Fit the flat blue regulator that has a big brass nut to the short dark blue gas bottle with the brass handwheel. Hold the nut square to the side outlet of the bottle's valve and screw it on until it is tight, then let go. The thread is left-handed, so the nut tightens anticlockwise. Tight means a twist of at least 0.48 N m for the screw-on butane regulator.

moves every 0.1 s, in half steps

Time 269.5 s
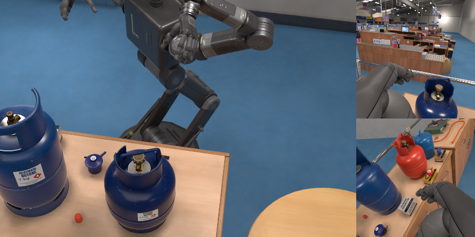C550 R415793626522560423403518486096t515488623i521606624m504606625r487607622l472604602e379790719 L502778557446567448458532585096t515512623i521394624m504394625r487393622l472396602e584794602

R496500500 L496498500
R498494500e495502490 L498492500
R498478500e488500475 L498478500e502480504
R498462500e485492463 L498462500e502462506
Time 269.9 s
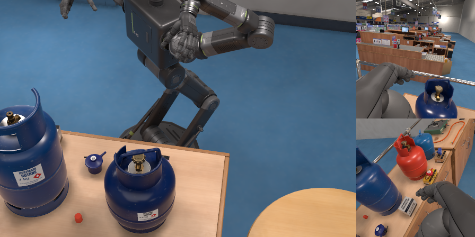C550 R415791626522560423403518486096t515488623i521606624m504606625r487607622l472604602e378790717 L502775557446567448458532585096t515512623i521394624m504394625r487393622l472396602e584793602

R496450500e487482463 L496452500e502450506
R496452498e489478465 L494450500e502448504
R496460498e489480469 L494458498e502454502
R496474498e490492471 L494472498e502468502
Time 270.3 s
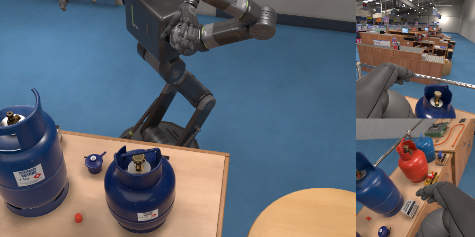C550 R415781626522560423403518486096t515488623i521606624m504606625r487607622l472604602e376787710 L502766556446567448458532585096t515512623i521394624m504394625r487393622l472396602e584782603

Re492504479
hold
hold
hold
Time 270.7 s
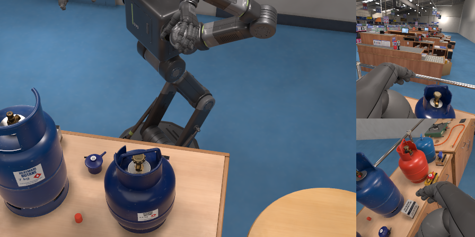C550 R415781626522560423403518486096t515488623i521606624m504606625r487607622l472604602e375787707 L502766556446567448458532585096t515512623i521394624m504394625r487393622l472396602e585781603

hold
hold
L496498500r500501500
Li501500500m501500500r500518501l500505503
Li502500500r501547490l503533506
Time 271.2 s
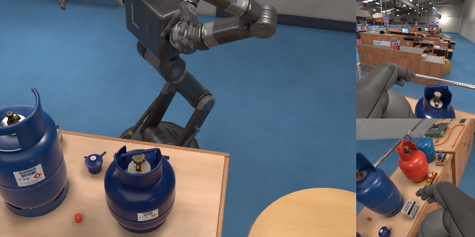C550 R415781626522560423403518486096t515488623i521606624m504606625r487607622l472604602e375787707 L502765557446567448458532585096t515512623i522395624m504394625r487404623l472399604e585781603

Lm502500500r502563461l507560489
Li502500500r502545449l507558460
Lr501518457l502531454
Lr501502480l501506469
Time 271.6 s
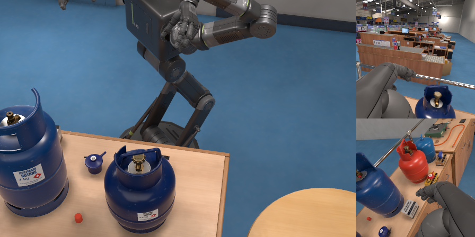C550 R415781626522560423403518486096t515488623i521606624m504606625r487607622l472604602e375787707 L502765557446567448458532585096t515512623i524395624m506394625r489459570l478462566e585781603

Ll501499491
Lr500500498l501500498
L494500497500500498500r500500498l501500498
L491506489499504492500
L484516479499506484500e494504470
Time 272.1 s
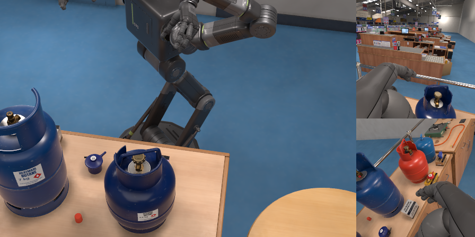C550 R415781626522560423403518486096t515488623i521606624m504606625r487607622l472604602e375787707 L501766556447568449459533585096t515512623i524395624m506394625r490460566l479461561e584781602

L477526466498510476500e488506453
L470538454500514470500e483510439
L463550445499518462500e478516428
L459564441498522456500e471524418
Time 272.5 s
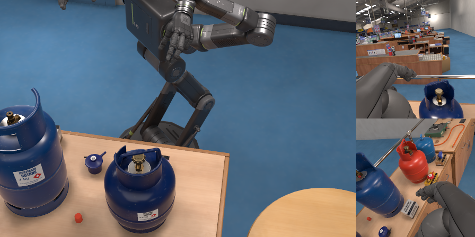C550 R415781626522560423403518486096t515488623i521606624m504606625r487607622l472604602e375787707 L497774548457577453475540588096t515512623i524395624m506394625r490460566l479461560e581783591

L455578438496524450500e467534410
L451590436496528446500e462546407
L447604438495532444500e456560405
L445616442495534442500e450574406
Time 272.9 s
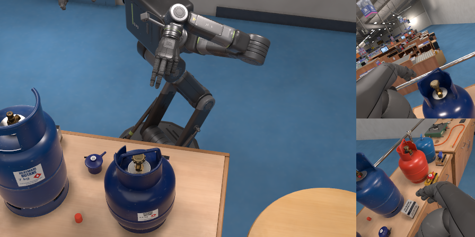C550 R415781626522560423403518486096t515488623i521606624m504606625r487607622l472604602e375787707 L488792535479588457508545589096t515512623i524395624m506394625r490460566l479461560e573791572

L448624452495536442500e451588414
L451632462495538442500e450598426
L454636474493538444500e451608438
L459636485494538446500e454616452
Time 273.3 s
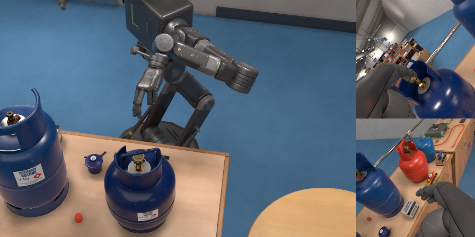C550 R415781625522560423403518486096t515488623i521606624m504606625r487607622l472604602e375787707 L480819526504590456547537580096t515512623i524395624m506394625r490460566l479461560e564810557

L464632497494538450500e457618467
L470628506496536454500e460622481
L477616514497532460500e467614495
L484604519497528464500e476602506
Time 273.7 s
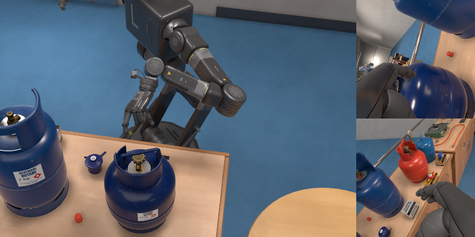C550 R415781625522560423403518486096t515488623i521606624m504606625r487607622l472604602e375787707 L474845526520584450575519564096t515512623i524395624m506394625r490460566l479461560e556834552

L488592523495526468500e481592516
L492580525496522472500e486580519
L494564525498518478500e490570521
L498548520499514484500e494554521
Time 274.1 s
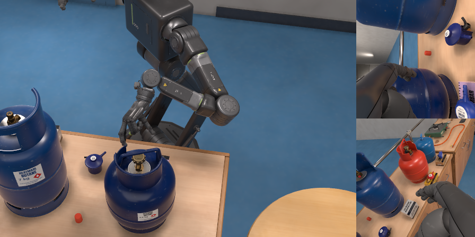C550 R415781626522560423403518486096t515488623i521606624m504606625r487607622l472604602e375787707 L473861530528578445586505551096t515512623i524395624m506394625r490460566l479461560e553850556

L497536518499510488500e495540516
L499520512499506492500e497524510
L498506506e498510504
Le500504502
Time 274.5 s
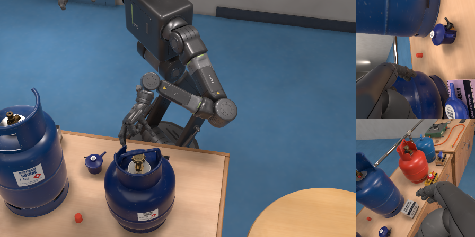C550 R415781626522560423403518486096t515488623i521606624m504606625r487607622l472604602e375787707 L473867532530577443589500546096t515512623i524395624m506394625r490460566l479461560e552856558

hold
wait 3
L498496504
hold
hold
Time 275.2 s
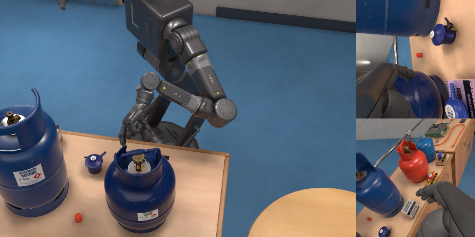C550 R415781626522560423403518486096t515488623i521606624m504606625r487607622l472604602e375787707 L473866533530577443589500546096t515512623i524395624m506394625r490460566l479461560e552856558

hold
L504506500500492500500t500496501i500507501m500504500
L512518497500482500500t500490501i500513501m500510500
L520528494500474500500t500489501i500514501m500512500
L525538492500470500500t500487500i500506500m500512500
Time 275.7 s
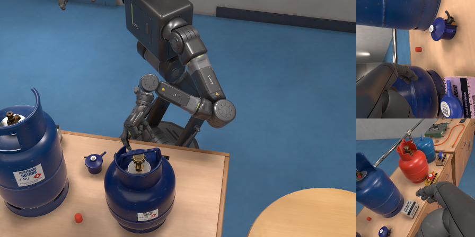C550 R415781626522560423403518486096t515488623i521606624m504606625r487607622l472604602e375787707 L475870532535577446584500555084t515503624i524407626m506403625r490460566l479461560e551858559

L527552490500470500500t500495500i500504500m500505500
L525564488500474500500t500495500m500505500
L519566490500484498500t500491500i500505500m500505500r500500499l500499499
L513560493500492498500t500498500i500501500m500502500r500500501
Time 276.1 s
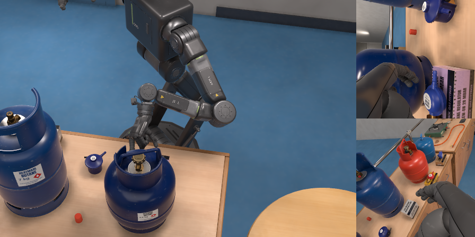C550 R415781626522560423403518486096t515488623i521606624m504606625r487607622l472604602e375787707 L481882530544577454572500569069t515495624i524411626m506411625r490460566l479461560e553863563

L508546495t500492500i500503500m500503500r500500499
L502530498t500503500i500499500m500499500r500500501
L500516500
hold
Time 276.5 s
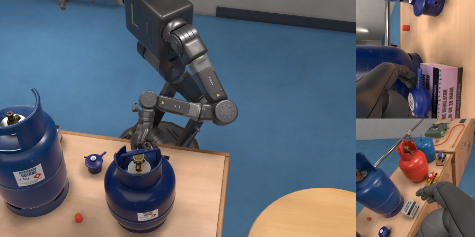C550 R415781626522560423403518486096t515488623i521606624m504606625r487607622l472604602e375787707 L482889529545577454572500570066t515493624i524412626m506412625r490460566l479461559e555865566

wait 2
Lt500497500i500502500m500503500
Lt500495500i500504500m500505500
Lt500495500
Lt500495500i500504500m500505500
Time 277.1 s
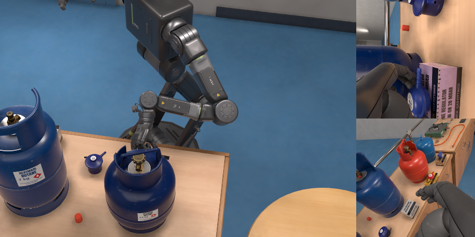C550 R415781626522560423403518486096t515488623i521606624m504606625r487607622l472604602e375787707 L482890529545577454572500570061t515491624i524415626m506415625r490460566l479461559e555864566

L498498502t500496500i500504500m500505500
Lt500496500i500504500m500505500
Lt500496500i500505500m500505500
Lt500501500i500505500m500505500
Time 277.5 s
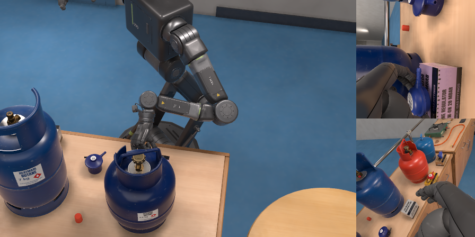C550 R415781626522560423403518486096t515488623i521606624m504606625r487607622l472604602e375787707 L482890529545577454572500570052t515487624i524420626m506421625r490460566l479461559e555864566

Li500505500m500505500
Lt500492499m500503499r500500499
Lt502471495i499511498m500510497r500500497l500500498
Lt504455487i498519496m500518494
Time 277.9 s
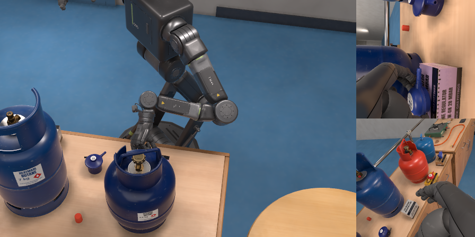C550 R415781626522560423403518486096t515488623i521606624m504606625r487607622l472604602e375787707 L482890529545577454572500570048t515486624i524423626m506424625r490460565l479460558e555865566

Lt505452483i498522494m500521492r500500497l501500497
Lt506452482i497525493m500524491r500500497
L498496502i497526493m500525492r500500497l501499498
L496486502502500500500r500500497l500500498
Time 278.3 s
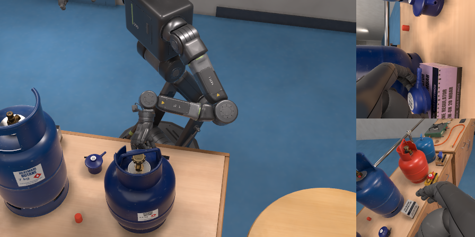C550 R415781626522560423403518486096t515488623i521606624m504606625r487607622l472604602e375787707 L482889529545577454572499570045t514484624i525424625m507425625r490460561l479460555e555864566

L492472503504502498500t506452481m499524492r500500497l500500498
L488452505508504495500
L486436505510508495500r500499497l500499498
L488422505508516497500
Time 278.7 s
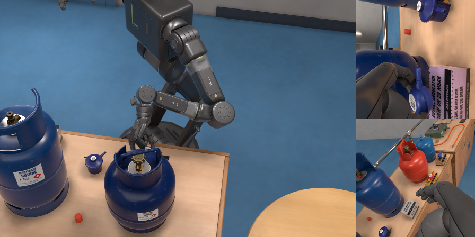C550 R415781625522560423403518486096t515488623i521606624m504606625r487607622l472604602e375787707 L480880529545578457574493566043t515483624i525424625m506426625r490459558l479460553e551863562

L490416505508524497500
L494418504506532500500r500499499l500499498
L498424502504536502500
L502432502502538504500
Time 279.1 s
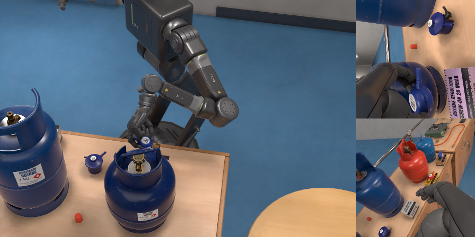C550 R415781625522560424403518486096t515488623i521606624m504606625r487607622l472604602e375787707 L479864529535580451587492548043t515483624i525424625m506426625r490458557l478458551e553856559

L502436502502538504500r499499499
L502436500500538504500
L500436498500538506500
L502440498500538506500
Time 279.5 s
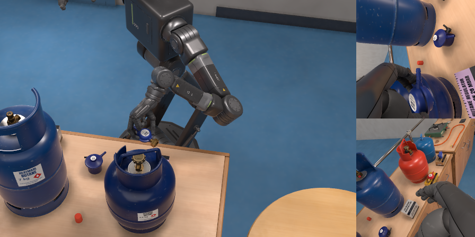C550 R415781626522560423403518486096t515488623i521606624m504606625r487607622l472604602e375787707 L479853529518581444597495523043t515483624i525424625m506426625r490458556l478458551e556854560

L502440498500540504500
L503442494500540504500
L503448492500538504500
L503454488500538504500
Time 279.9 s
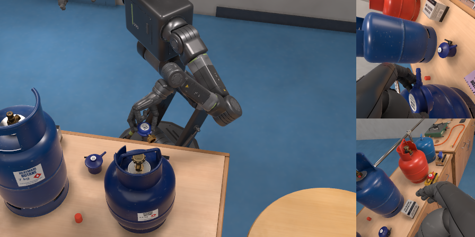C550 R415781626522560423403518486096t515488623i521606624m504606625r487607622l472604602e375787707 L479842527499582442600498496043t515483624i525424625m506426625r490458556l478458551e556855560

L505458486498538504500
L506464481498538504500
L506470479498538504500
L506472477498538502500
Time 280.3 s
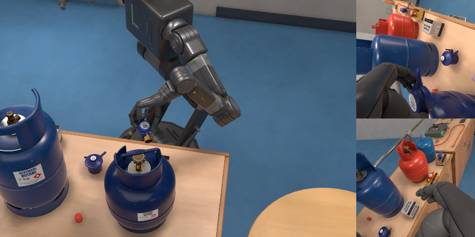C550 R415781625522560423403518486096t515488623i521606624m504606625r487607622l472604602e375787707 L480836523481581444595501469043t515483624i525424625m506426625r490458556l478458551e555854559

L506472477498538502500
L506474477498536504500
L506476473498534504500
L504482470498530502500
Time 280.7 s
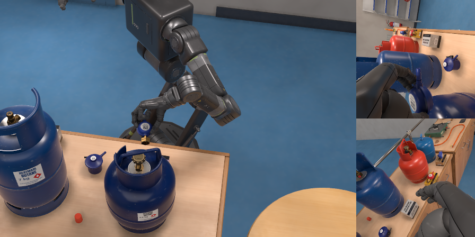C550 R415781625522560423403518486096t515488623i521606624m504606625r487607622l472604602e375787707 L480831518466580450584503447043t515483624i525424625m506426625r490458556l478458551e554850557

L501486468498526502500
L499492466498518500500
L499494466498512500500
L498496480500506500500
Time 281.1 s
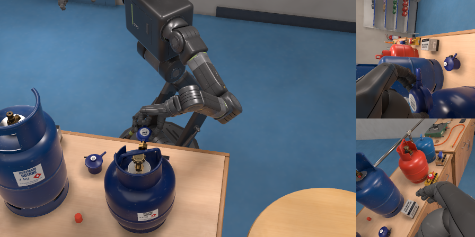C550 R415781625522560423403518486096t515488623i521606624m504606625r487607622l472604602e375787707 L480830510460579454577503437043t515483624i525424625m506426625r490458556l478458551e554844554

hold
hold
hold
hold
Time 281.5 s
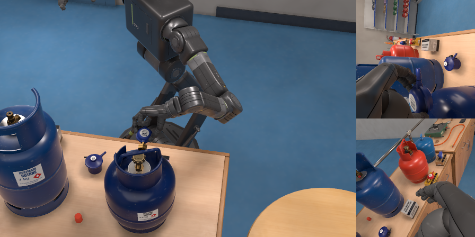C550 R415781626522560423403518486096t515488623i521606624m504606625r487607622l472604602e375787707 L480830510459579455577503436043t515483624i525424625m506426625r490458556l478458551e554843554

L496494498500502494500
L494492495499504488500
L491488493499504486500
L494490495499502486500
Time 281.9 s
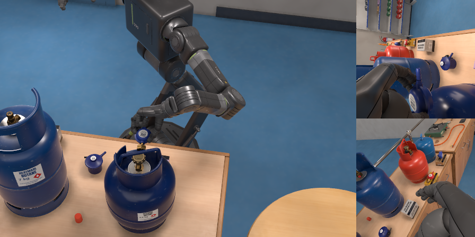C550 R415781625522560423403518486096t515488623i521606624m504606625r487607622l472604602e375787707 L479829509464582455576497435043t515483624i525424625m506426625r490458556l478458551e556835553

L498492494
L500494494e508476501
L500496494t506453481i496526492m500521492r500499500e506484502
L500498496
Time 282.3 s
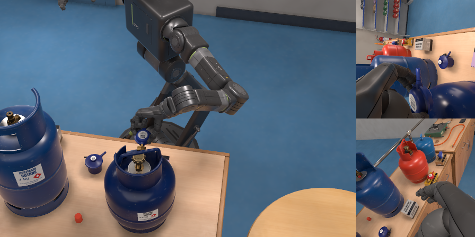C550 R415781625522560423403518486096t515488623i521606624m504606625r487607622l472604602e375787707 L479829507466583455576495435043t516483624i524424625m506427625r490457556l478458551e558829553

L498500498498500500500
L498502502
L498504502498500500500
L498508502496500500500
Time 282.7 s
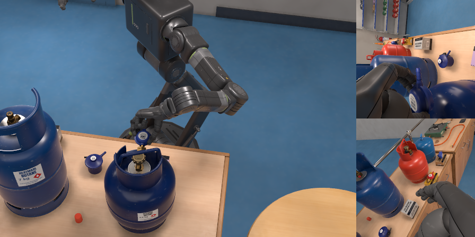C550 R415781626522560423403518486096t515488623i521606624m504606625r487607622l472604602e375787707 L479830507466582454576495435043t517483624i524424625m506427625r490457556l478458551e558830553

L498510504490500501500
L500510504484500501500
L500508502480500502500
L500506500482500499500
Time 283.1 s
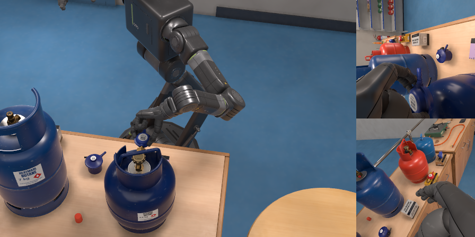C550 R415781625522560423403518486096t515488623i521606624m504606625r487607622l472604602e375787707 L479832506465576445575488435043t517483624i524424625m506427625r490457556l478458551e556838553

L500500498488500499500
L500496498t504453481i497526493m500520493
L500494498
L500494498
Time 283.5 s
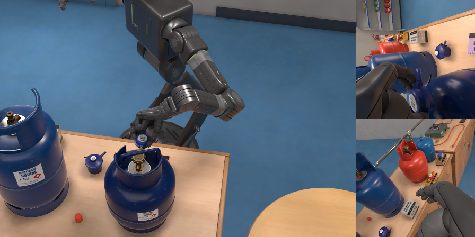C550 R415781625522560423403518486096t515488623i521606624m504606625r487607622l472604602e375787707 L479832506465574443575486436042t516483624i525424625m506426625r490457556l478458551e556839554

L500496500
hold
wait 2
L500498500t501475494i498514497m500511497
Lt500501500i500501500m500501500
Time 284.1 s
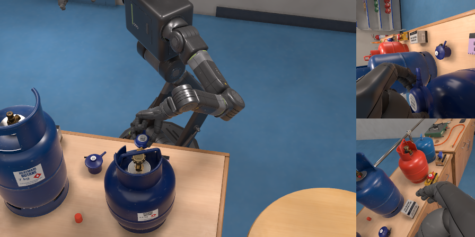C550 R415781626522560423403518486096t515488623i521606624m504606625r487607622l472604602e375787707 L479832505465574443575486436043t516483624i525424625m506426625r490457556l478458551e556838554

Li500499500m500499500
Lt500501500i500499500m500499500
Lt500501500i500499500m500498500
Lt500502500i499498500m500498500
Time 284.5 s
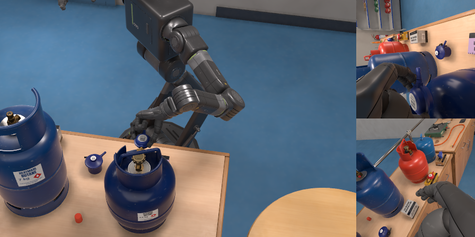C550 R415781626522560423403518486096t515488623i521606624m504606625r487607622l472604602e375787707 L479832505465574443575486436048t516485624i525421626m506424625r490457556l478458551e556838554

Lt500508500i499493500m500492500r500502503l500501503
Lt499509500i498488500m500487500r500503504
Lt499506500i499492500m500489500r500502506l501502506
Lt499502500i499498500m500497500r500500504l500501504
